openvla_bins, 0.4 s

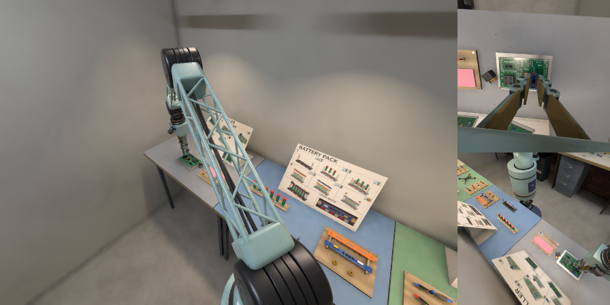R -313 -10 1238, 3 78 63, -70 -43 56, 17. Base. Camera 833, 0 -79 -62

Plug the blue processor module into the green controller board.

118 136 142 127 117 117 0 128 128 128
